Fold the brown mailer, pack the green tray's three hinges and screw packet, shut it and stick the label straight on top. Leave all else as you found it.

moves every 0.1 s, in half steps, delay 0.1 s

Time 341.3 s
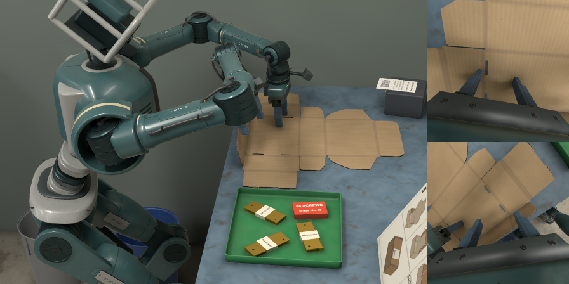C531 R515741670528596498449513415075e502686598 L537763716508600498472501404066e478707767

R604526450495460514500
R607536455495462511500
R610550464497466509500
R607560472499470507500
R582552484499478504500
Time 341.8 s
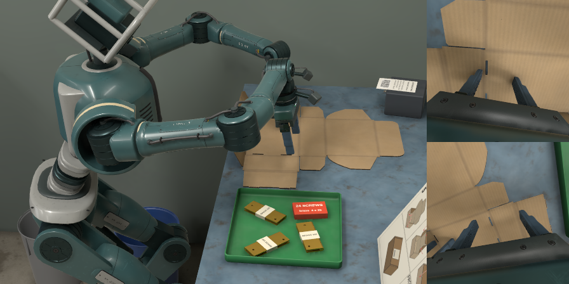C531 R542750657516599503479506402090e503696587 L537763716508600498472501404066e478707767

R551536493499486501500
R525518499500494500500
hold
hold
hold
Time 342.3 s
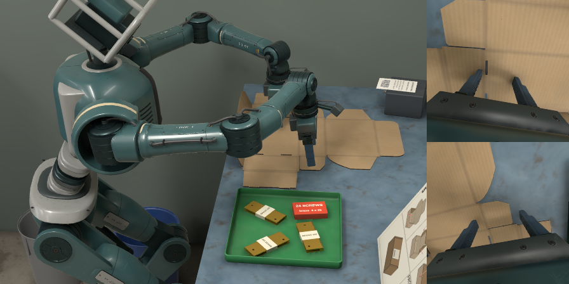C531 R552756656514599504487506401090e504702589 L537763716508600498472501404066e478707767

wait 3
R503504503
hold
R503504503
R503504503
hold
hold
R511522508500498500500
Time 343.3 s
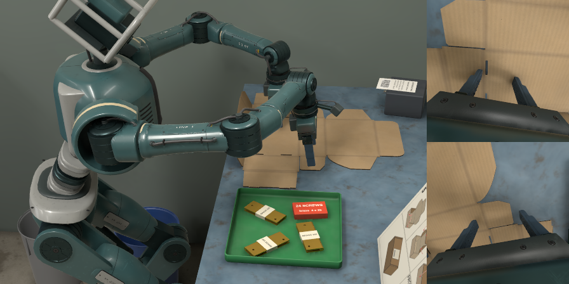C531 R552756656515599504487506401090e504702590 L537763716508600498472501404066e478707767

R519540515500496500500
R514540514
R507528510500498500500
R505516513
R505508515
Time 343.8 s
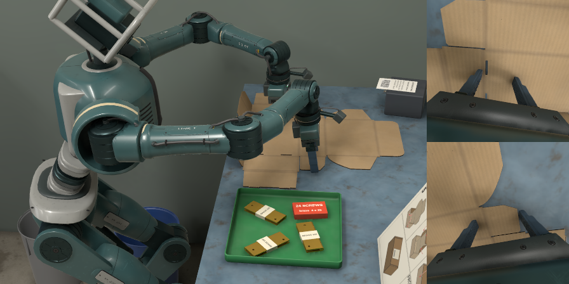C531 R554763659515599504489506401091e505705593 L537763716508600498472501404066e478707767

R505500515
R503492511
R503478514
R503468517
R502462524
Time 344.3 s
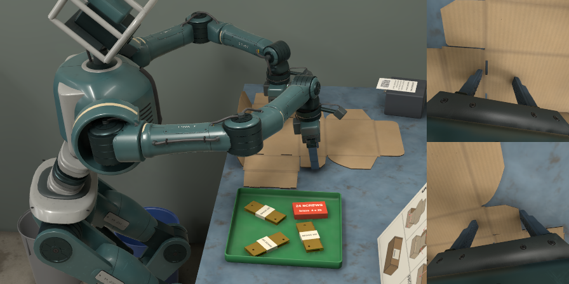C531 R555760660515599503489505401091e505705595 L537763716507600498473501404066e478707768

R502460530
R504462540
R504472540503500500487
R500496506
R495524468507498501475
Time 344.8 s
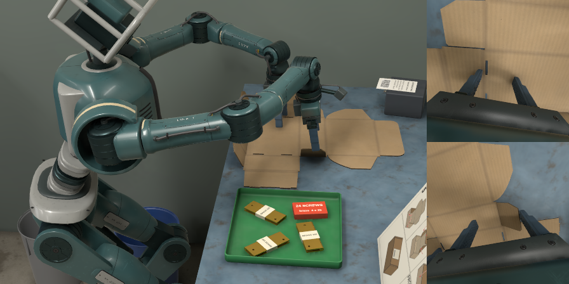C531 R555750665515599503489504401091e505699601 L537763716508600498473501404066e478707768

R493544446523498500500
R495548448535496498468
R496538466534496499500
R500522486527496501500
hold
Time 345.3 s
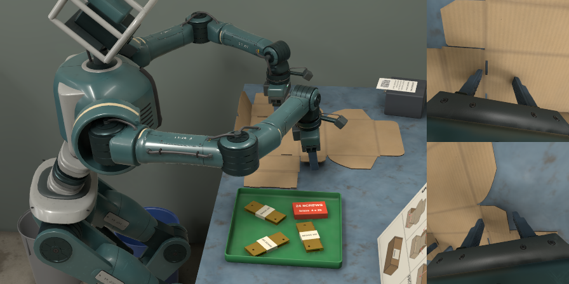C531 R553759654516595525492527404058e502707580 L537763716508600498473501404066e478707768

R501504499504500501500
hold
hold
hold
R513504510500498503486
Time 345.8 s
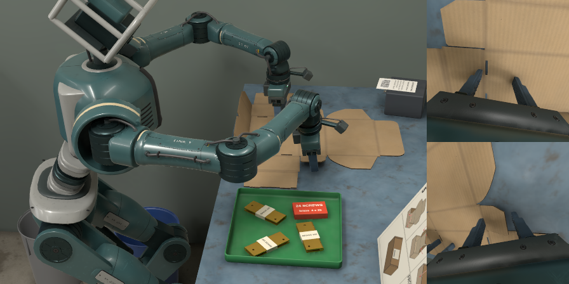C531 R553760654515594530493531405058e501709576 L537763716508600498473501404066e478707768

R523502516499498504472
R519490521493500504500
R510474524484502502470
R508472535479502502500
R509480542473502505473
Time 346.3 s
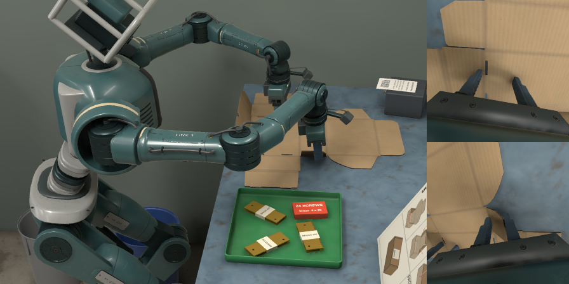C531 R557756658513597522492524403023e504707584 L537763716508600498473501404066e478707768

R508488535468504505500
R506496525466504504500
R506500508477504500500
hold
R504502498499500499500
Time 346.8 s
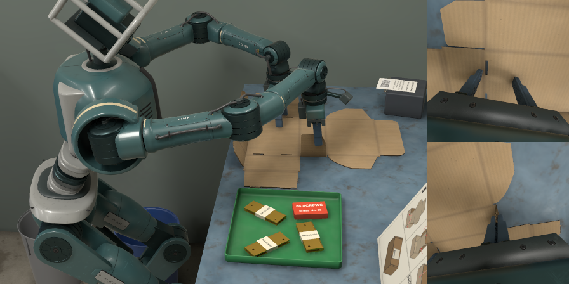C531 R557753665510599500489501401002e505701606 L537763716508600498472501404066e478707767

hold
R504500498497500497507
R500494500497502486500
R493488502497502472500
R483482503495500456500e493460455
R473476505493500446500
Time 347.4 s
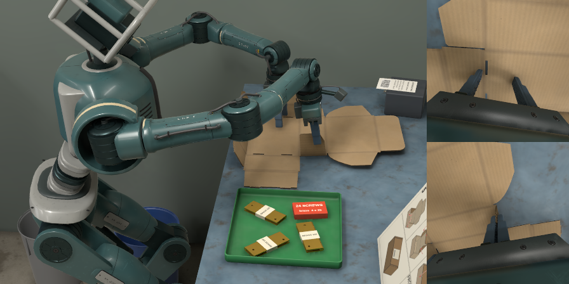C531 R556752665521598498489500401003e505699603 L537763716508600498472501404066e478707768

R465478505493500446500
R458484507496498452500
R452492509497498469500
R449502512498498487500
R448514514502498507507
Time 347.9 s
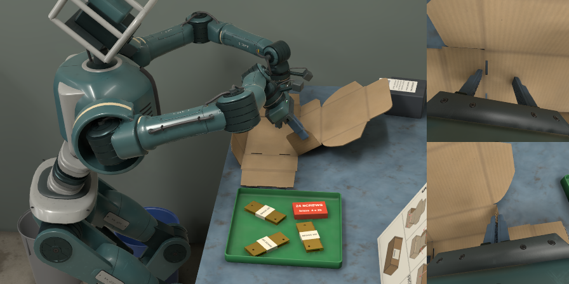C531 R547748665562578492488500401003e503690597 L537763716507600498470500405066e478707768

R448524514503496520500
R454536514503496528500
R459544514502496532500
R466548512504496534500
R472548509503496531500
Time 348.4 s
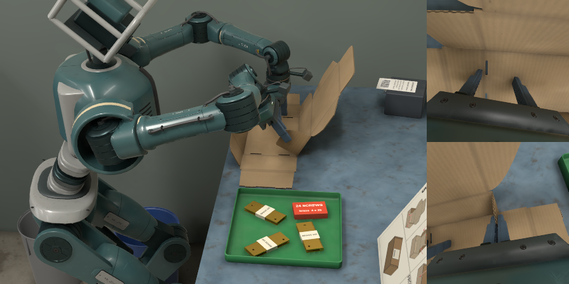C531 R536751667553585493487500401003e503691597 L537763716507600498470501405066e478707767

R483542509503496525500
R493532507502496518500
R500522506
hold
R502518504
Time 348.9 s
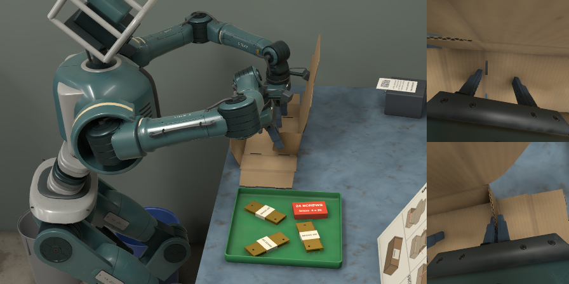C531 R532756668539592495488500401003e504694596 L537763716507600498470501405066e478707768

hold
hold
hold
R504516504500498506490 L500512506
L499494513499490501460
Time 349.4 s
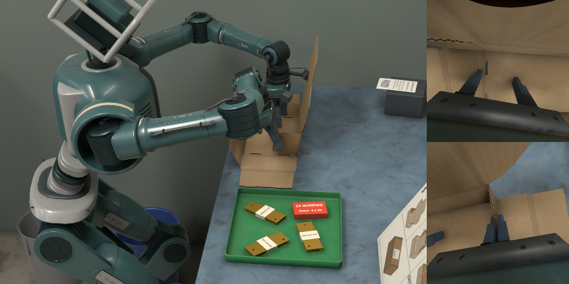C531 R531757668539592495488500401003e504694596 L537763716507600498470501405066e478707768

R503514503 L488478547482462499460
R499514501500498500500 L479462577466432498460
R494528500497500480500 L486468581462422508460
R489542500494500463500 L501480565464428521460
R490538499497500475500 L514486552462432530464
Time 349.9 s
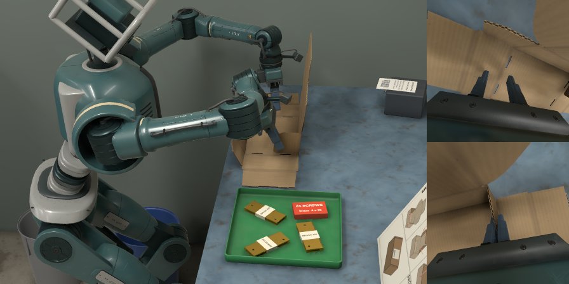C531 R532758668546589495488500401002e504694597 L534757729509598482511481402036e465707779

L518488548460430536500e494504503
R493530499497500503500 L524490545460430539500
L528488543461430540500
L539490535461432540500
L551490524463432536500
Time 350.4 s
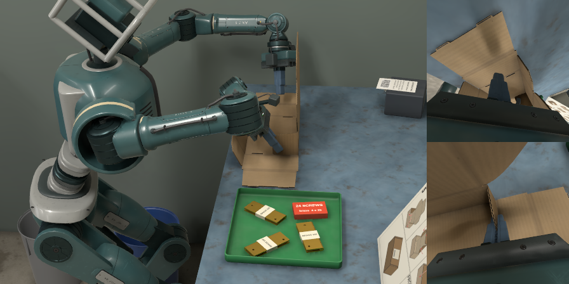C531 R532759668557582493488500401002e504694599 L539754742501587450574466442000e464710780

L575494505463428533500
L592500485465426530500
L573504450475442523500
L532506426486464514500
L479504444496484513500
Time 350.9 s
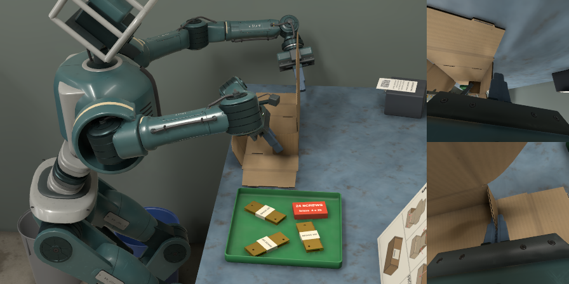C531 R532759668557582493488500401002e504694599 L557752741517569429598484508000e473714773

L437502476500494514500e451486545
L429498487506498508500e444482546
L437498479513500501500
L451500464524500487500
L461500454536500471500
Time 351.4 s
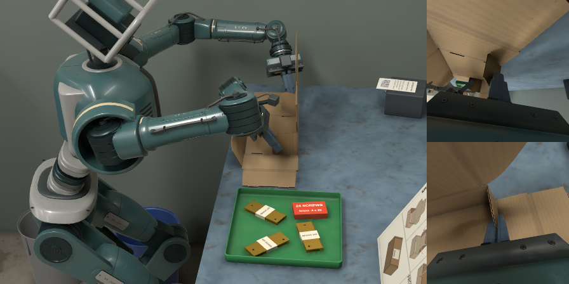C531 R531759669557582494489501401002e504694599 L544752731517572432598492516000e461712782

L476500441550508459500
L490500429560518455500
L511498428563520455500
L526498444556514456500
L534498458537506461500
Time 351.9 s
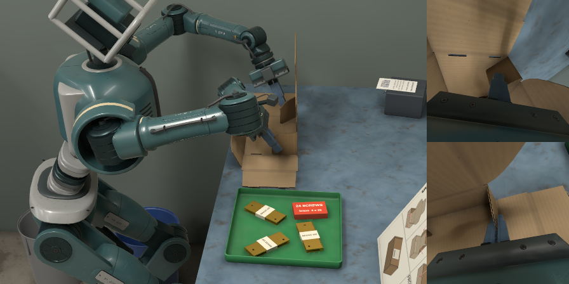C531 R531759668558581493488500401002e504694599 L539751716542585467589454495000e459704783

L535498472519502466500
L525500485507502476500
L511500494
L487486507492502514500
L461468523485502536500
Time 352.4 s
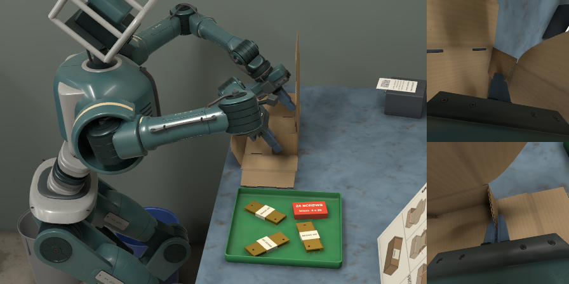C531 R531759668558581492486500401002e504694600 L545751710562576481574435482000e465703779

L437458548485500547500
L421456565488500550500e452480526
L413464577497500544500e444484529
L408476584504500534500e433494533
L406492581505500521500
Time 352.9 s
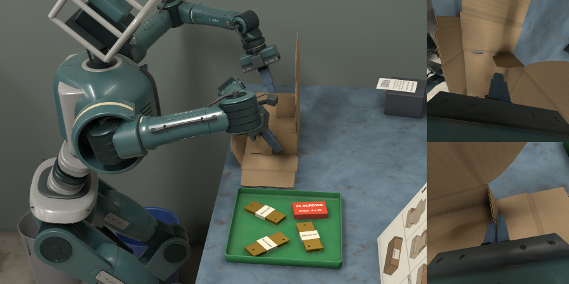C531 R531759668558581492486500401002e504694600 L528741723531591474593465487000e454699785

L404504577502500513500
L404514571
L415526560
L457558528
L500586497
